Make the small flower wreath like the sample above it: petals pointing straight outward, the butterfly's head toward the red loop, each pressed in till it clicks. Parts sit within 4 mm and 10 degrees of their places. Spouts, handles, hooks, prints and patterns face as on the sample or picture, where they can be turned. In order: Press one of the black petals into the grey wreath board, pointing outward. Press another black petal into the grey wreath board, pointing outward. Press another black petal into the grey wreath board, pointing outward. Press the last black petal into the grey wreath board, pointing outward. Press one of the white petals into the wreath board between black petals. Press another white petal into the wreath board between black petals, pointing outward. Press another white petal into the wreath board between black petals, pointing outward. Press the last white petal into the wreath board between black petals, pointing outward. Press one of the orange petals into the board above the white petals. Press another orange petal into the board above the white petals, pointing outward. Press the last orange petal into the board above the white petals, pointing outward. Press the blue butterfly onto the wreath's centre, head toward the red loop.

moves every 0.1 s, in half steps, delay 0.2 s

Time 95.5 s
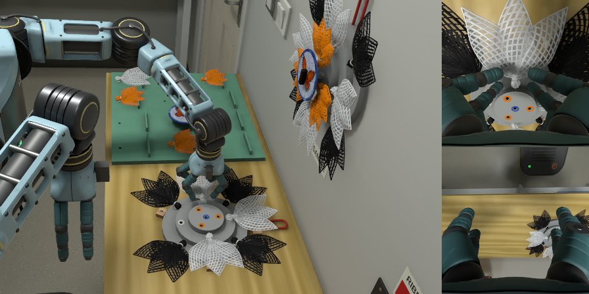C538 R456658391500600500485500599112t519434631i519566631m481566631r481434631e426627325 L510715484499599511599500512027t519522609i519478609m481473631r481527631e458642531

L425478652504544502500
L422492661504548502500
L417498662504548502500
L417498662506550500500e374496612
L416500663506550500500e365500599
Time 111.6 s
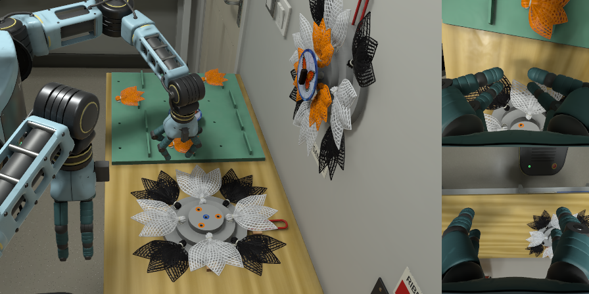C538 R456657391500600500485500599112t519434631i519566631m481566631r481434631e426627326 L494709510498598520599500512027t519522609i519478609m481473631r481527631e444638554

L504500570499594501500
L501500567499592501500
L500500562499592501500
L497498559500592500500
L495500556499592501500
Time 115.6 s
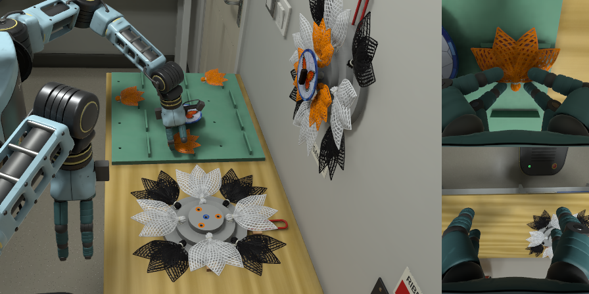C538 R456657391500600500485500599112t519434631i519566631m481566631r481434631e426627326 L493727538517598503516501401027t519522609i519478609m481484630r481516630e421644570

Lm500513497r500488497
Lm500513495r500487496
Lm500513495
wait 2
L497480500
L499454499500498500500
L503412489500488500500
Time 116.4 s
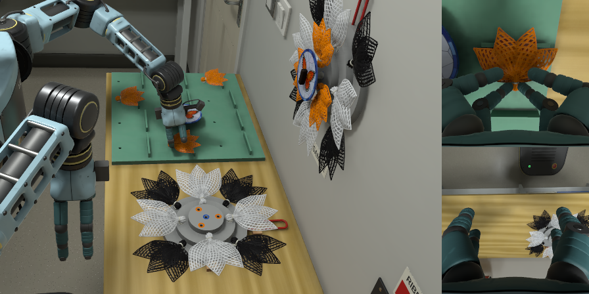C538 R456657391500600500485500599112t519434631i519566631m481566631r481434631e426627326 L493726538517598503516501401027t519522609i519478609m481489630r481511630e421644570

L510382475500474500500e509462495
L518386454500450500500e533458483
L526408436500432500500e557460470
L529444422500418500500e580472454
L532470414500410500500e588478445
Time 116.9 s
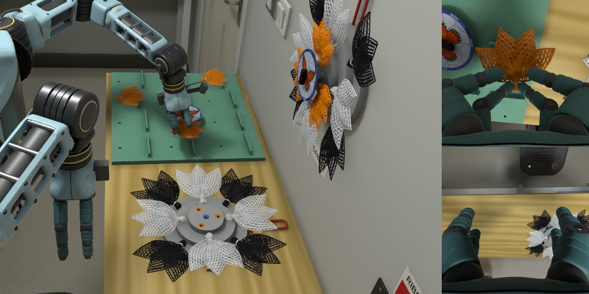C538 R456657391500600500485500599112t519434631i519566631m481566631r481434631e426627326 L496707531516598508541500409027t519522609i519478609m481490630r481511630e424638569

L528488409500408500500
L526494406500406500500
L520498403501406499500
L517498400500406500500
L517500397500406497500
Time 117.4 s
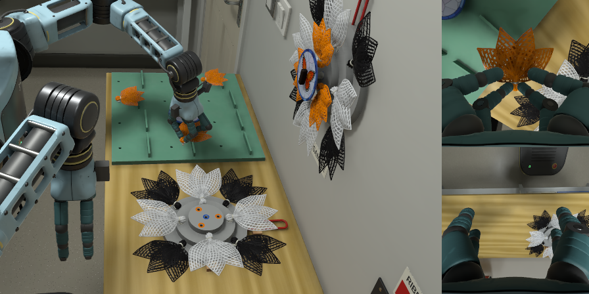C538 R456657391500600500485500599112t519434631i519566631m481566631r481434631e426627326 L501705513508598516586501449027t519522609i519478609m481490630r481511630e440635557

L518498395499408499500
L516498390499408499500
L514500387499408499500
L514500382499406499500
L515502380500406497500
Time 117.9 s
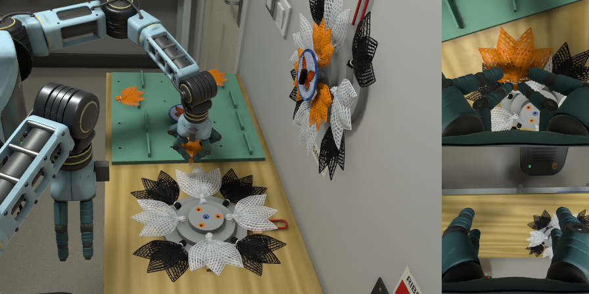C538 R456657391500600500485500599112t519434631i519566631m481566631r481434631e426627326 L504705495499598518600501502027t519522609i519478609m481490630r481511630e453636540

L515514380500410497500
L517528388499416499500
L510544415499438499500
L505550449
L501542480
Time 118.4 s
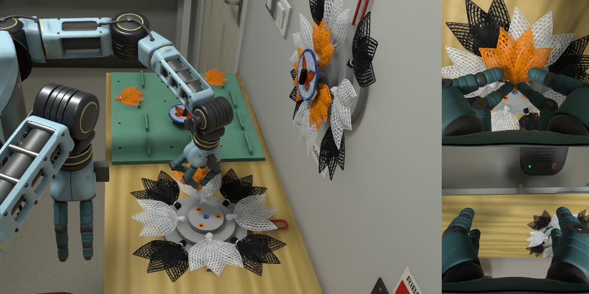C538 R456658391500600500485500599112t519434631i519566631m481566631r481434631e426627326 L507709471489598514581500558027t519522609i519478609m481490630r481511630e461641520

L499526496499494499500
L499510501
L499502501500498500500
hold
hold
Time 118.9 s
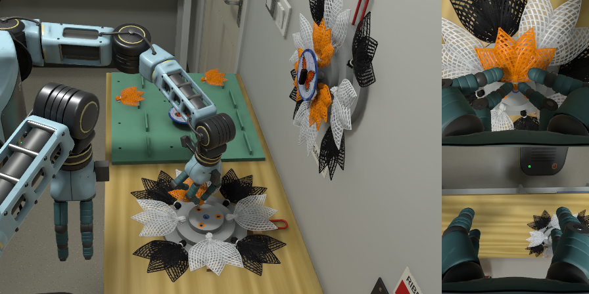C538 R456658391500600500485500599112t519434631i519566631m481566631r481434631e426627326 L508713470489598514578500562027t519522609i519478609m481489630r481511630e462644517

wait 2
L497504503
L497508503
L497512503
L497514503
L497514503
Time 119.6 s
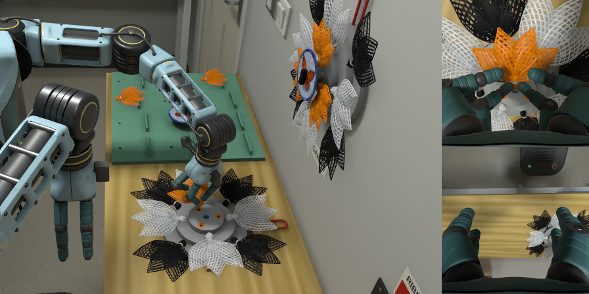C538 R456658391500600500485500599112t519434631i519566631m481566631r481434631e426627326 L508714470489598514578500562027t519522609i519478609m481489630r481511630e462644516

L497516503
L497514503
L497514503
L497514500
L497516500
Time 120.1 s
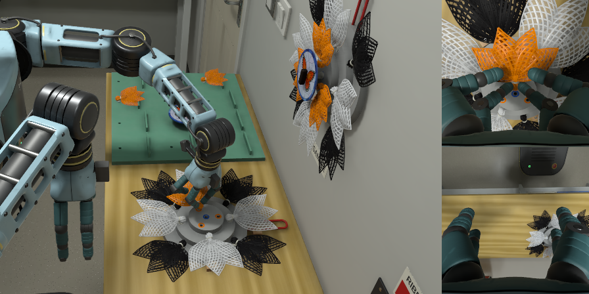C538 R456658391500600500485500599112t519434631i519566631m481566631r481434631e426627326 L508717470489598514578500562027t519522609i519478609m481489630r481511630e462646516

L497516500
L497518503
L497522503500502500500
L497526503
L499500501500500500500
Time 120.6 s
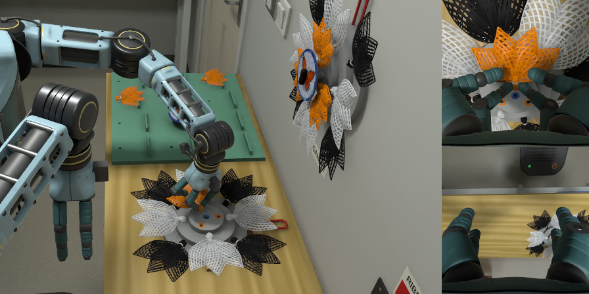C538 R456657391500600500485500599112t519434631i519566631m481566631r481434631e426627326 L508719470490599513578500562027t519522609i519478609m481489630r481512630e462647516

hold
hold
L499500501
hold
hold
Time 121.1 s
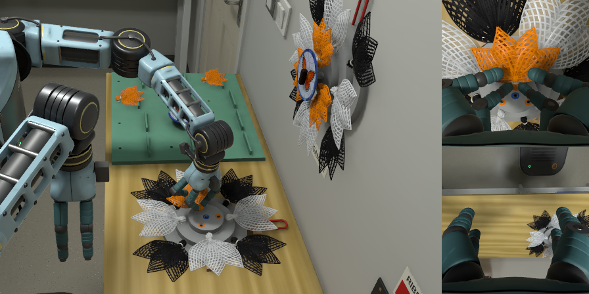C538 R456658391500600500485500599112t519434631i519566631m481566631r481434631e426627326 L508719470490599513578500562027t519522609i519478609m481489630r481512630e462646516

Lm500491499r500509499
Lm500493498r500507498
Lm500493498r500507498
Lm500490500r500510500
Lm500489502r500511502
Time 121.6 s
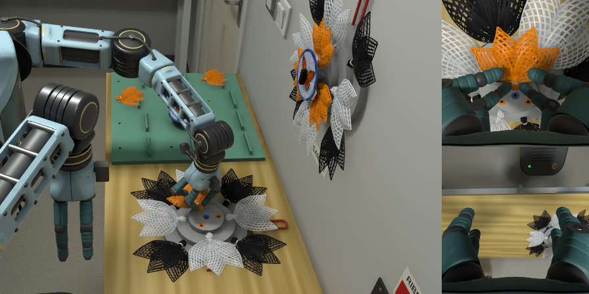C538 R456658391500600500485500599112t519434631i519566631m481566631r481434631e426627326 L508719470489599513578500562027t519522609i519478609m481484628r481517629e462646516

Lr500508502
Lm500495502r500504502
hold
hold
Lm500500501
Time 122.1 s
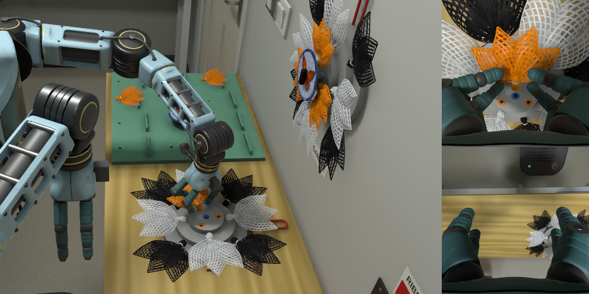C538 R456658391500600500485500599112t519434631i519566631m481566631r481434631e426627326 L508719470489599514578500562027t519522609i519478609m481473631r481527631e462646516

hold
L496498504
hold
hold
L497500503
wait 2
L497478503
L494458508500504500500
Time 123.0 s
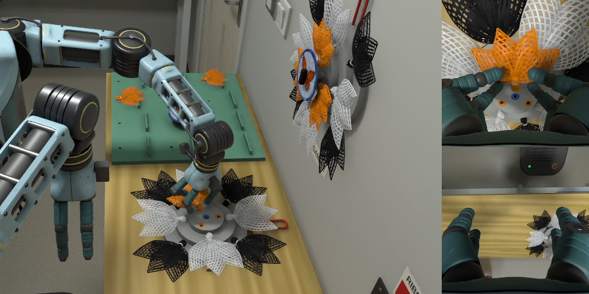C538 R456658391500600500485500599112t519434631i519566631m481566631r481434631e426627326 L507719470489599514578500562027t519522609i519478609m481473631r481527631e461646517

L478442541501518501500
L459444583501534501500
L442458623501552501500
L429476648501562501500
L423488662503570503500
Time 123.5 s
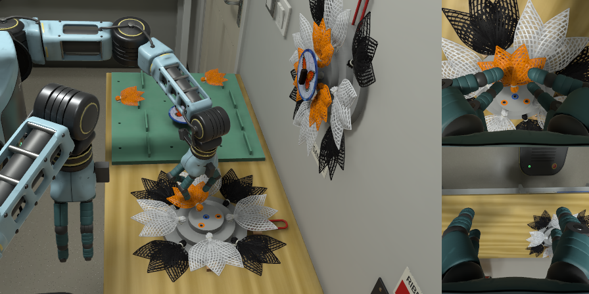C538 R456658391500600500485500599112t519434631i519566631m481566631r481434631e426627326 L503711479491598515586500551027t519522609i519478609m481473631r481527631e459641528

L420496665503572503500
L419498666503574503500
L419500666504576502500
L417500667504578502500e357494619
L417500667504578502500
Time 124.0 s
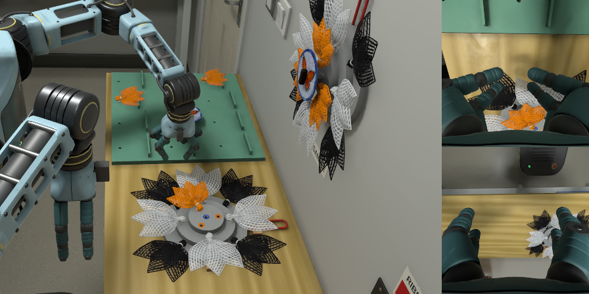C538 R456658391500600500485500599112t519434631i519566631m481566631r481434631e426627326 L490709511500598519600499506027t519522609i519478609m481473631r481527631e441637557

L414498667504580502500
L413500666504582502500
L412500664506582500500
L410500663504584499500
L409500661504584499500e293556499
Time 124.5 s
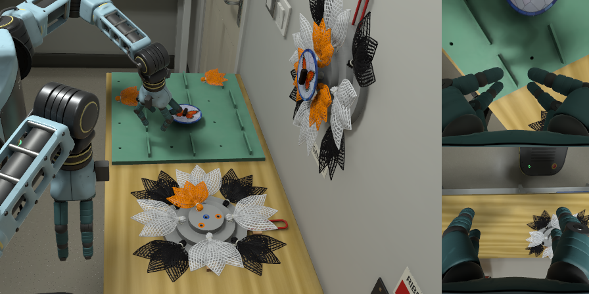C538 R456657391500600500485500599112t519434631i519566631m481566631r481434631e426627325 L473709546511598517586499450027t519522609i519478609m481473631r481527631e407640575

L406500661504586499500e307560478
L402500657504586499500e328552462
L401504655503586497500e354544452
L400512651504582496500e382532451
L404524639504576496500e416524458
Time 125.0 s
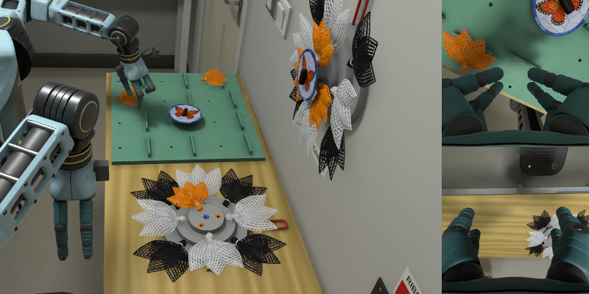C538 R456657391500600500485500599112t519434631i519566631m481566631r481434631e426627326 L456709577521597509546499411027t519522609i519478609m481473631r481527631e371650572

L426538600503558497500e446516471
L453548562503536500500
L477538529503518500500
L491524511
hold
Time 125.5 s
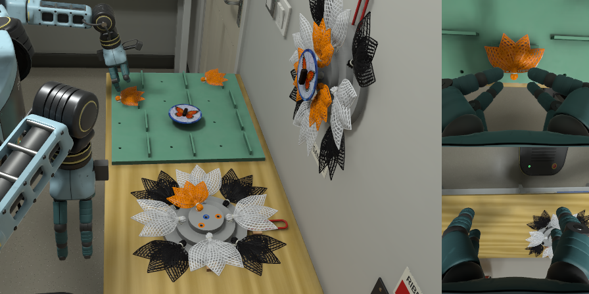C538 R456657391500600500485500599112t519434631i519566631m481566631r481434631e426627326 L445716593524597503517499401027t519522609i519478609m481473631r481527631e360653567

L497502500
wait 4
L500498497
L502498496
hold
hold
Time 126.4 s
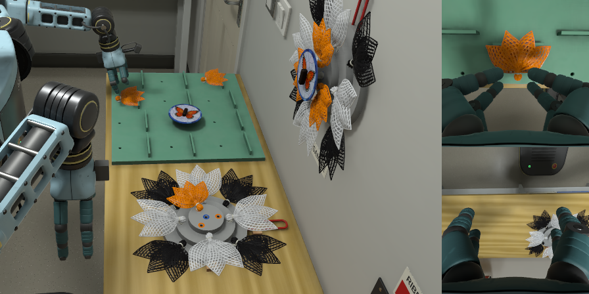C538 R456657391500600500485500599112t519434631i519566631m481566631r481434631e426627326 L445717593524597504516500401027t519522609i519478609m481473631r481527631e360653567

hold
L502514496
L503530494
L506544495501500499500
L504548496
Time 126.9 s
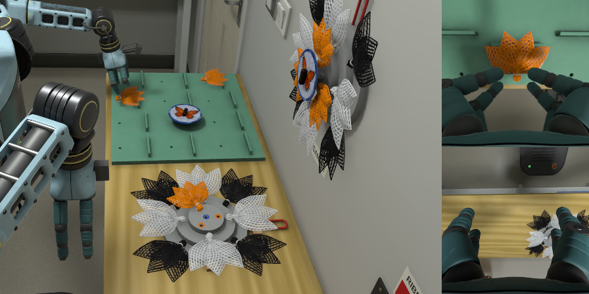C538 R456657391500600500485500599112t519434631i519566631m481566631r481434631e426627326 L446719592524597504516500401027t519522609i519478609m481473631r481527631e361652567

L502542496
L500530497
L499518499
L499508499
hold
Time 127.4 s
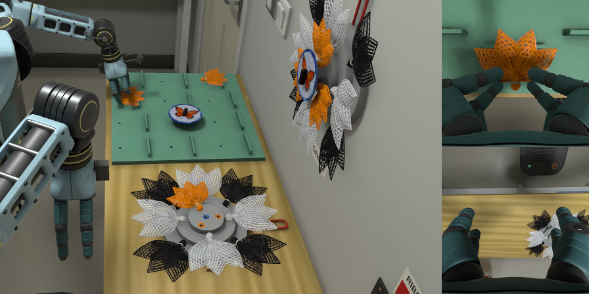C538 R456657391500600500485500599112t519434631i519566631m481566631r481434631e426627326 L446726592524597504516500401027t519522609i519478609m481473631r481527631e363652568

hold
hold
Lm500510501r500492502
Lm500515497r500486498
Lm500515497r500485497
Lm500516496r500484496
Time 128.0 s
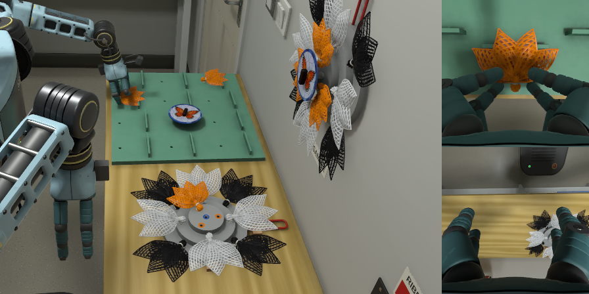C538 R456657391500600500485500599112t519434631i519566631m481566631r481434631e426627326 L446727592524597504516501401027t519522609i519478609m481479632r481522632e363652568

Lm500513496r500486496
Lm500513496r500487496
Lm500514495r500486495
hold
Lm500514494
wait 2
L499478499e493506495
L502454496500502500500e488510492
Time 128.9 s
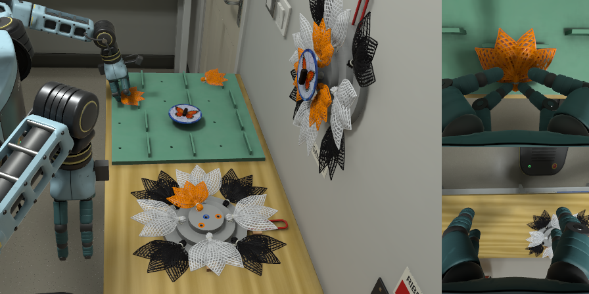C538 R456657391500600500485500599112t519434631i519566631m481566631r481434631e426627326 L446726592524597504516501401027t519522609i519478609m481489630r481511630e363652568

L511416479500508500500
L523392457500518500500
L541392420500530500500
L558410388500544500500e532490517
L570438363500554500500e551484526
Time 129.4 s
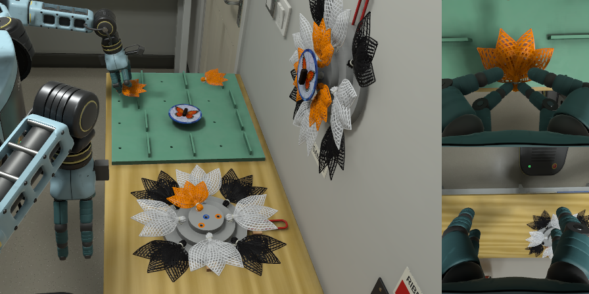C538 R456657391500600500485500599112t519434631i519566631m481566631r481434631e426627326 L449712587525597503509501400027t519522609i519478609m481489630r481511630e362652568

L576462349499560501500e573482533
L578480342499564501500e587474537
L578492337497564500500e605470535
L577496335497566500500
L574498332497566500500
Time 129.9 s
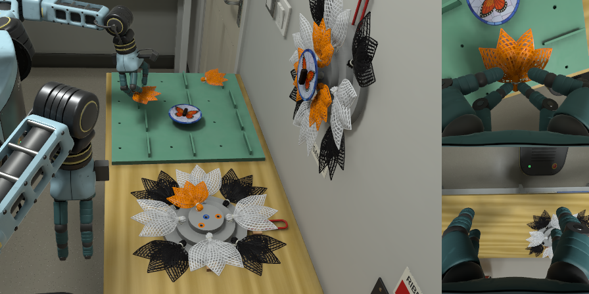C538 R456657391500600500485500599112t519434631i519566631m481566631r481434631e426627326 L464704559523597494471501404027t519522609i519478609m481489630r481511630e375648574

L573500331497568500500
L573500331499568499500
L572500329499570499500e667456481
L570500331497570500500e672458463
L570500331497570500500e671460444
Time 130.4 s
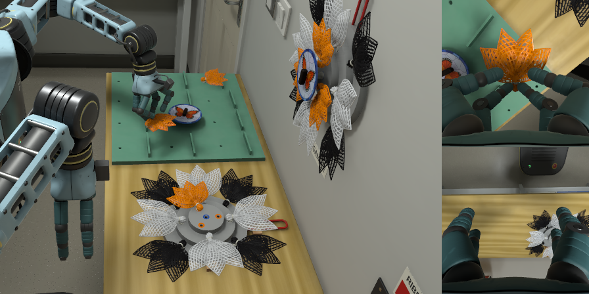C538 R456657391500600500485500599112t519434631i519566631m481566631r481434631e426627326 L479704524517597484430500429027t519522609i519478609m481489630r481511630e403641576

L567500330497572500500
L569500329499572499500
L569500329499574499500
L569500326499576499500
L569498326497576500500e630510363
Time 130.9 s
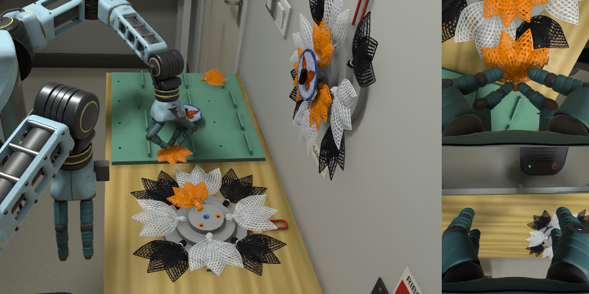C538 R456657391500600500485500599112t519434631i519566631m481566631r481434631e426627326 L493704493507597478405500469027t519522609i519478609m481490630r481511630e435635562

L570498328496578498500e616514348
L570502331496578498500
L568514338497576497500
L562530351497570497500
L543546390499552499500
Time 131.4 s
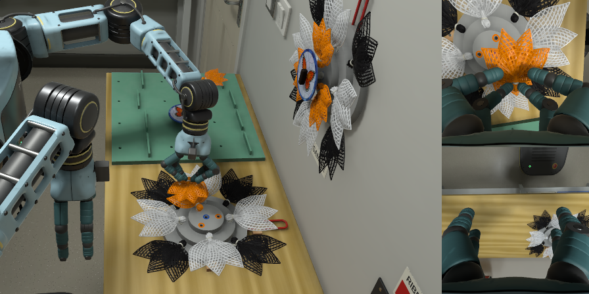C538 R456658391500600500485500599112t519434631i519566631m481566631r481434631e426627326 L505705464495597477401499514027t519522609i519478609m481490630r481511630e457638533

L523552433
L507542469
L502526490497506497500
hold
hold
